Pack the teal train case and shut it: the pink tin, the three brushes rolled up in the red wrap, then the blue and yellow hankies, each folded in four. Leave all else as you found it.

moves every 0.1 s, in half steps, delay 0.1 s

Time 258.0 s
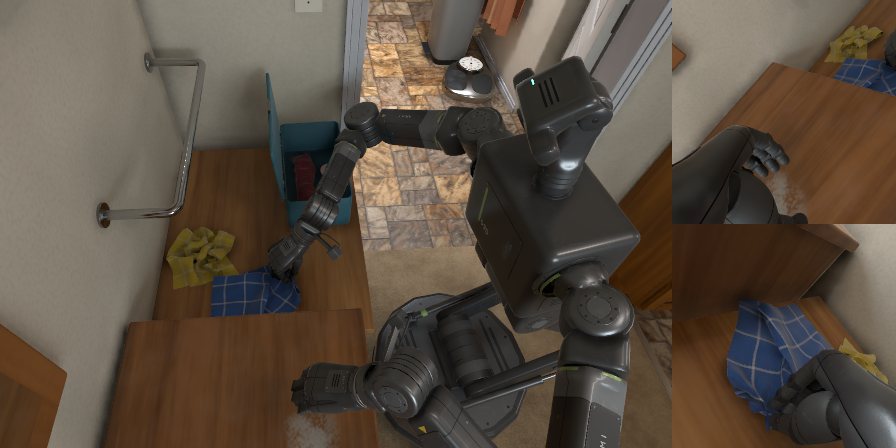C553 R483752395500600501414501449000t515536626i522551626m503551626r488547622l473549609e531697481 L510701307500600500598500478055t515488624i521418625m504418625r488418621l473416609e589679253

Rt503527490i498487495m501494497
R503504502t504531487i498484493m501492496
hold
hold
hold
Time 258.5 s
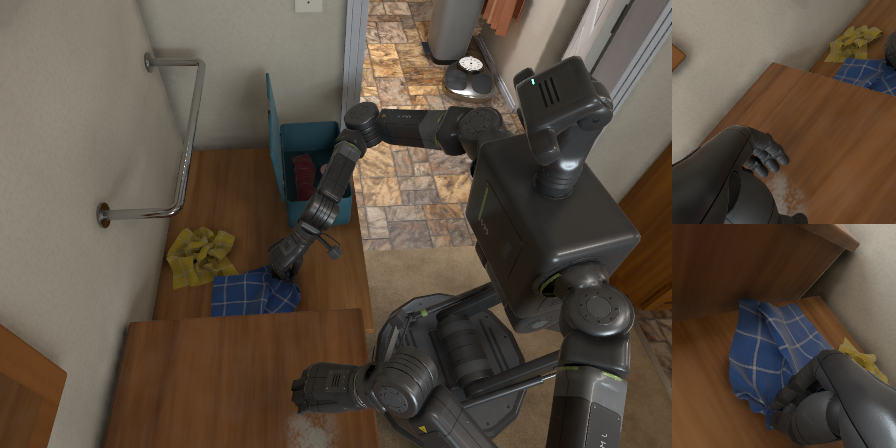C553 R483753395501600501414501449000t514538625i520551626m504552626r488547622l473549609e531697481 L510701307500600500598500478055t515488624i521418625m504418625r488418621l473416609e589679253

R501504503
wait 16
R503490502
R504482505
R504476505i500484493
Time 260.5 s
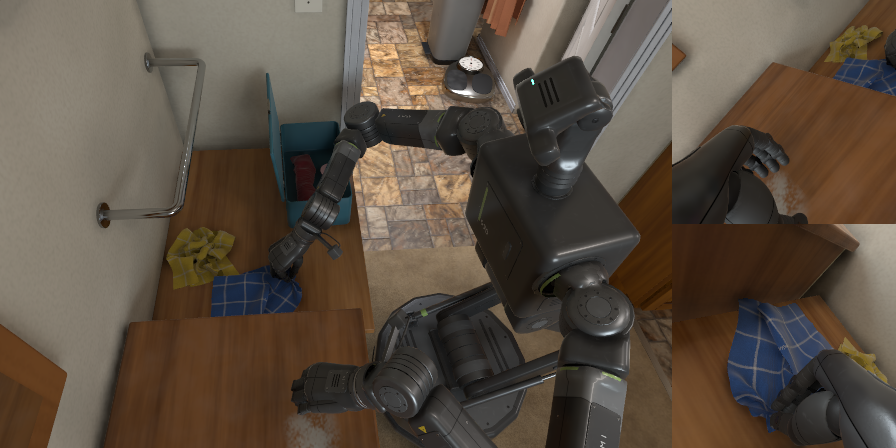C553 R483752395501600501414501449000t514538625i519551626m504552626r488547622l473549609e531697482 L510701307500600500598500478055t515488624i521418625m504418625r488418621l473416609e589679253

R505476506
R510482510t504530487
R514490515498498499500i495485494
R520496521498496499500
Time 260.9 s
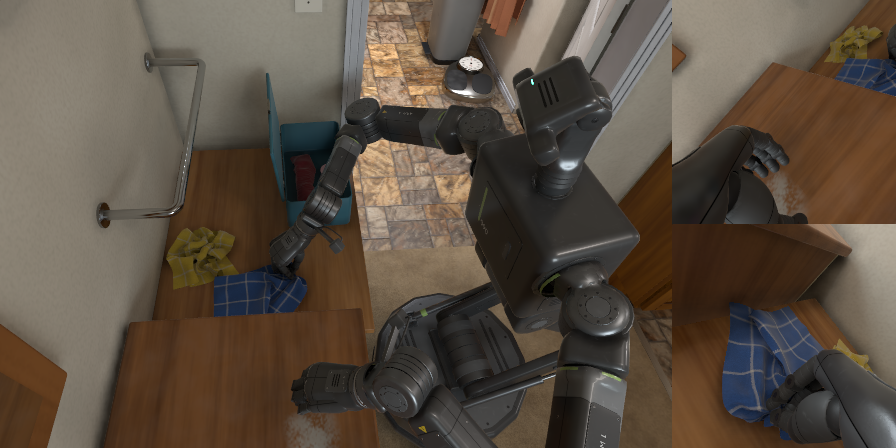C553 R484748397501600501414501449000t516541625i526550625m504550625r488547622l473549609e532695483 L510701307500600500598500478055t515488624i521418625m504418625r488418621l473416609e589679253

R525496527500494500500m501492497
R534496532500494500500t503527488
R536494536500492500500m501492496
R540496541500490500500
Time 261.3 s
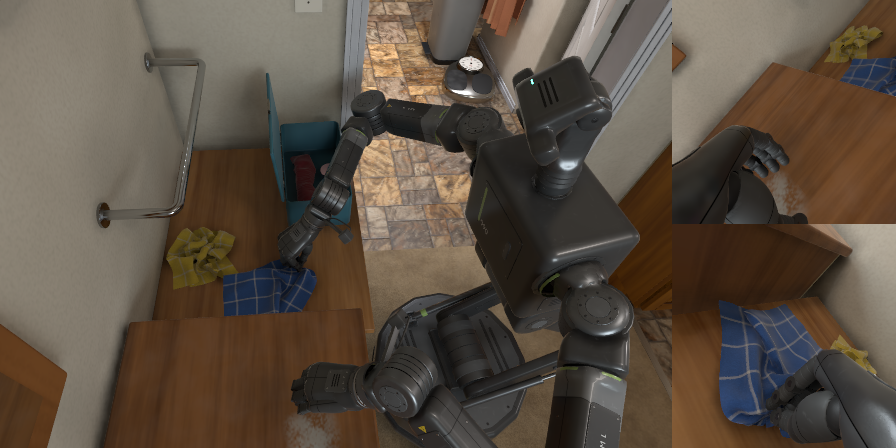C553 R490747402501600500416501445000t515541625i527549625m504550626r488547622l473549609e536693489 L510701307500600500598500478055t515488624i521418625m504418625r488418621l473416609e589679253

R541496543500490500500
R543498544500490500500
R541496543497490501500
R541498543498490499500
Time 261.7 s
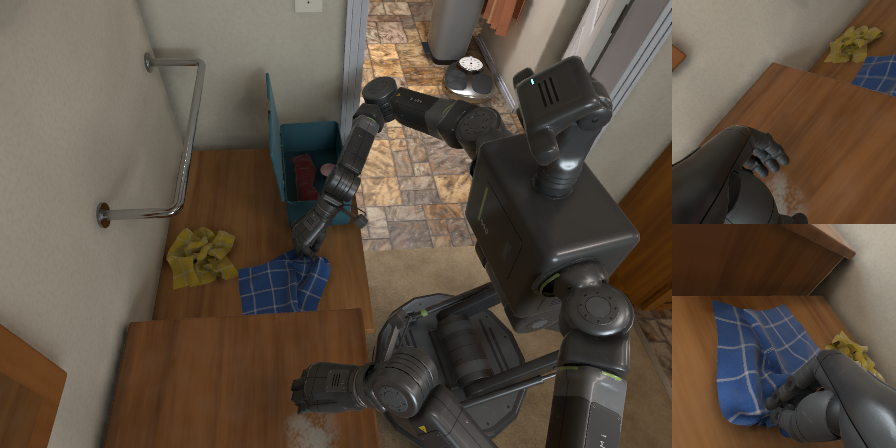C553 R498747411500600500421501439000t515542625i527549625m505550626r488547622l473549609e543689499 L510701307500600500598500478055t515488624i521418625m504418625r488418621l473416609e589679253

R540496541500490500500
R537498538500492500500
R532498531500492500500
R526498525500494500500
